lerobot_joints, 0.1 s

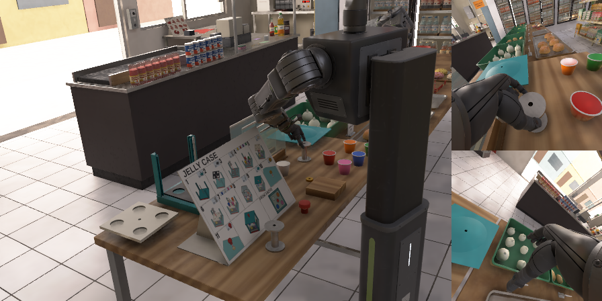R joints -65 115 37 56 134 -38 -29, 572 -582 292, -1 0 -100, 100 0 -1, 81, tips 13 -10 103, 18 89 104, 3 90 105, -11 90 102, -24 88 86. L joints 57 -13 -94 39 103 -33 -13, 462 -235 77, -37 -27 -89, -58 82 0, 36, tips 13 -7 105, 13 -73 105, 5 -38 53, -8 -34 48, -18 -34 44. Torso joints 850. Base. Camera -721 1066 763, 74 -56 -37, -62 -78 -8
{"right_j1.pos": -65.3, "right_j2.pos": 115.2, "right_j3.pos": 37.3, "right_j4.pos": 55.9, "right_j5.pos": 133.9, "right_j6.pos": -38.0, "right_j7.pos": -28.5, "right_grip.pos": 100, "right_thumb_x.pos": 12.6, "right_thumb_y.pos": -10.4, "right_thumb_z.pos": 103.3, "right_index_x.pos": 17.7, "right_index_y.pos": 89.0, "right_index_z.pos": 104.3, "right_middle_x.pos": 3.3, "right_middle_y.pos": 89.6, "right_middle_z.pos": 105.3, "right_ring_x.pos": -10.5, "right_ring_y.pos": 89.9, "right_ring_z.pos": 102.2, "right_little_x.pos": -23.7, "right_little_y.pos": 87.9, "right_little_z.pos": 85.7, "left_j1.pos": 56.9, "left_j2.pos": -13.3, "left_j3.pos": -93.6, "left_j4.pos": 38.9, "left_j5.pos": 102.6, "left_j6.pos": -32.5, "left_j7.pos": -13.0, "left_grip.pos": 44, "left_thumb_x.pos": 12.7, "left_thumb_y.pos": -7.2, "left_thumb_z.pos": 104.5, "left_index_x.pos": 12.6, "left_index_y.pos": -72.5, "left_index_z.pos": 105.4, "left_middle_x.pos": 5.2, "left_middle_y.pos": -38.1, "left_middle_z.pos": 52.9, "left_ring_x.pos": -7.8, "left_ring_y.pos": -34.2, "left_ring_z.pos": 48.2, "left_little_x.pos": -17.8, "left_little_y.pos": -34.0, "left_little_z.pos": 43.6, "t1.pos": 849.5, "forward.pos": 0.0, "left.pos": 0.0, "turn_left.pos": 0.0}

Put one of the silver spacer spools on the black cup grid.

{"right_j1.pos": -65.2, "right_j2.pos": 115.2, "right_j3.pos": 37.3, "right_j4.pos": 56.0, "right_j5.pos": 133.8, "right_j6.pos": -37.9, "right_j7.pos": -28.4, "right_grip.pos": 100, "right_thumb_x.pos": 12.5, "right_thumb_y.pos": -10.3, "right_thumb_z.pos": 103.3, "right_index_x.pos": 17.8, "right_index_y.pos": 89.0, "right_index_z.pos": 104.3, "right_middle_x.pos": 3.3, "right_middle_y.pos": 89.6, "right_middle_z.pos": 105.3, "right_ring_x.pos": -10.6, "right_ring_y.pos": 89.9, "right_ring_z.pos": 102.2, "right_little_x.pos": -23.7, "right_little_y.pos": 87.8, "right_little_z.pos": 85.8, "left_j1.pos": 59.8, "left_j2.pos": -9.5, "left_j3.pos": -95.5, "left_j4.pos": 46.6, "left_j5.pos": 100.4, "left_j6.pos": -31.9, "left_j7.pos": -6.2, "left_grip.pos": 25, "left_thumb_x.pos": 13.6, "left_thumb_y.pos": -17.5, "left_thumb_z.pos": 104.5, "left_index_x.pos": 13.8, "left_index_y.pos": -61.7, "left_index_z.pos": 105.5, "left_middle_x.pos": 5.2, "left_middle_y.pos": -38.2, "left_middle_z.pos": 52.8, "left_ring_x.pos": -8.8, "left_ring_y.pos": -35.2, "left_ring_z.pos": 47.2, "left_little_x.pos": -17.8, "left_little_y.pos": -35.0, "left_little_z.pos": 42.6, "t1.pos": 849.6, "forward.pos": -0.2, "left.pos": 0.2, "turn_left.pos": 0.0}
